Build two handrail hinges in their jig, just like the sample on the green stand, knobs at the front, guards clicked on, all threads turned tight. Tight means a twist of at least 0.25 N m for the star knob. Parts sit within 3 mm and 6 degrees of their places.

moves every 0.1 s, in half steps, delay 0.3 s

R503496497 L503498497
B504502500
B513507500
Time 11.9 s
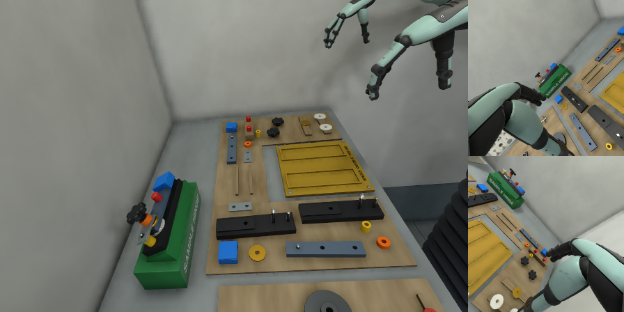C538 R569551429500600500400500501081t513490603i518589604m503590605e653534461 L556543335500600500600500499081t513510603i518411604m503411605e603514264

B524514500
B535521499
B544526499
B550529500
R493500496 B552530500
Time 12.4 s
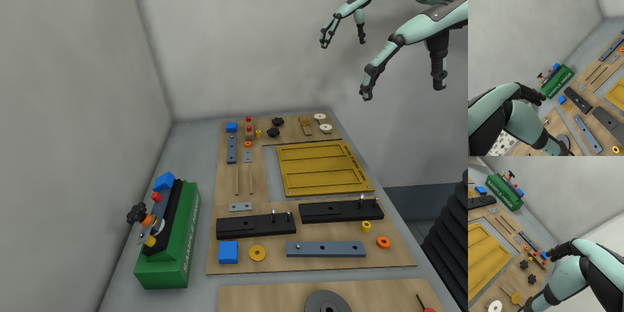C538 R563550426499600499400499501081t513490603i518589604m503590605e647534458 L551542331499600499600501499081t513510603i518411604m503411605e598514261

B550529499
B546527499
L514490506 B538522500
B528516500
B517510500
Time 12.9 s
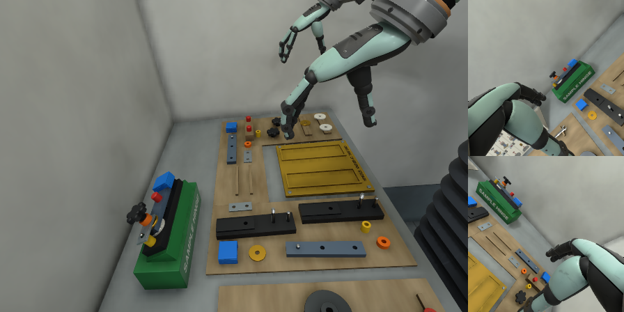C538 R533551409501600500400501501081t513490603i518589604m503590605e621534443 L520544314501600500600499499081t513510603i518411604m503411605e571514246

hold
hold
hold
hold
hold
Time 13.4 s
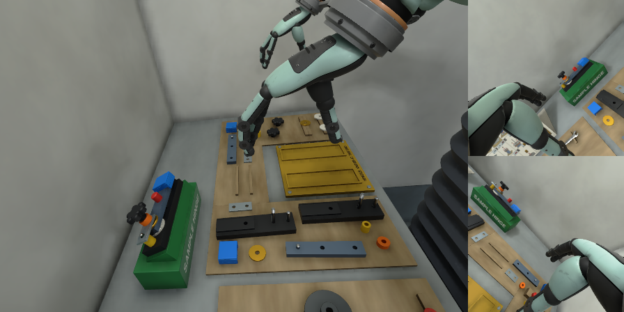C538 R523551403500600500400500501081t513490603i518589604m503590605e609534436 L510543308500600500600500499081t513510603i518411604m503411605e557514239

hold
hold
hold
hold
hold
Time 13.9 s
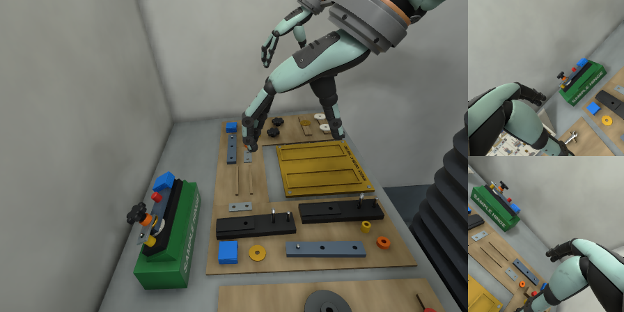C538 R523551404500600500400500501081t513490603i518589604m503590605e608534436 L510543309500600500600500499081t513510603i518411604m503411605e558514239

R503498500 L504498499
R501506499e497496511 L501508499e500512500
R500520497e497498520 L500520497e500526503
R500532497e497510520 L500534497e499540501
R500540497e498518518 L500542497e499546501
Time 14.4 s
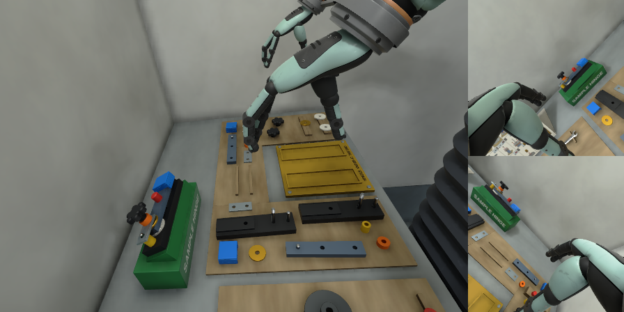C538 R524551404500600500400500501081t513490603i518589604m503590605e608534436 L511543309500600500600500499081t513510603i518411604m503411605e558514239

R503550497e500522517 L501550499e500552500
R504544499e498524516 L503542500e499548501
R503540500e497526511 L504540499e497546500
R501534499e496526510 L503534497e494542500
R501534499e493526510 L501534496e494542500
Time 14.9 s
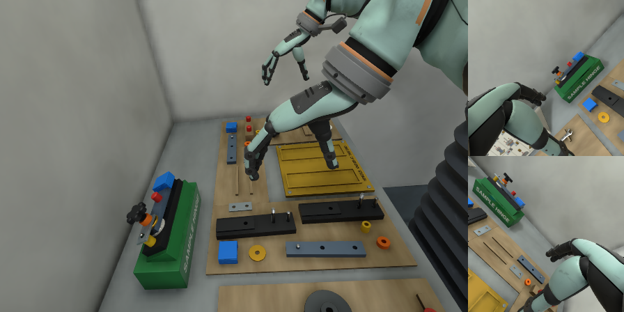C538 R524564404500600500400500501081t513490603i518589604m503590605e609537441 L510555309500600500600500499081t513510603i518411604m503411605e558525239

R503538497e496528510 L500540497e494546500
R503540497e496528510 L501540499e494546500
R501536499e493526510 L501536499e493544501
R501536499e493526510 L503538497e494544500
R503534497e493524510 L503536497e493544498
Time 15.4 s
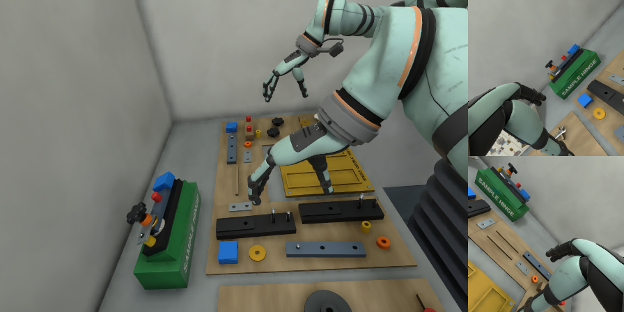C538 R524575404500600500400500502081t513490603i518589604m503590605e608544444 L510567309500600500600500499081t513510603i518411604m503411605e557538239

R503536497e493522510 L503536497e492544500
R501536499e491522511 L503536497e492544500
R501532499e491516514 L501532499e489540500
R503522497e490510515 L501522499e486534500
R503508497e491496511 L503510497e489518500
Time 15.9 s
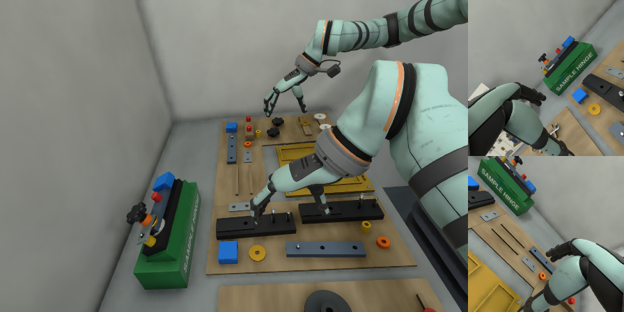C538 R524587404500600500400500501081t513490603i518589604m503590605e607551447 L510578309500600500600500499081t513510603i518411604m503411605e555550239

Re496490507 L504500499
hold
R504498499
hold
hold
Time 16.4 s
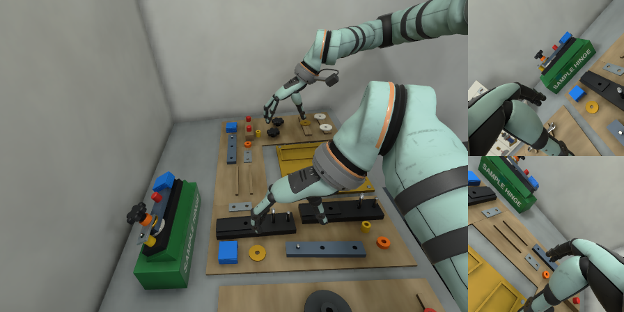C538 R523591404500600500400500501081t513490603i518589604m503590605e605552450 L510582309500600500600500499081t513510603i518411604m503411605e552557238

hold
Ri501500500
Rm501500500
Ri502500500m502500500
hold
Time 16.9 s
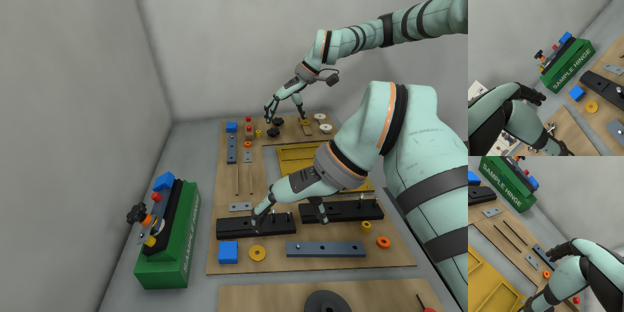C538 R524591404500600500400500501081t513490603i518589604m503590605e605552450 L510582309500600500600500499081t513510603i518411604m503411605e552557238

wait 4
R510506476500484500500t500505501i500493501m500494500 L497506508500514500500
R521514449500464500500t500511501m500489500 L491516520500532500500
R531526420500440500500t500508501i500493501m500488500 L484534535500554500500
R540538395500422500500t500505500i500495500m500495500 L476552550501576499500
R546542381500412500500t500504500i500496500m500497500 L471562559503588500500
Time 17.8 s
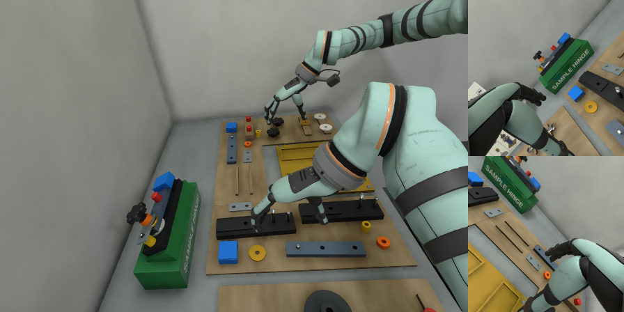C538 R524591402500600500400500497081t513491604i520587605m505588605e605552450 L510583310500600500600500494081t513510603i518411604m503411605e552557238

R549544375499406499500t500501500i500499500m500499500e462546467 L466564563504594501500
R549544375499406499500t500515500i500495500m500492499 L466564566503596500500
R548544376497406500500t500501500i500498500m500499500 L466562563501596501500
R545540385497414500500t500513500i500493501m500494500 L469556557504586501500
R540534400499426499500t500494500i500501500m500503501 L474550550504572501500
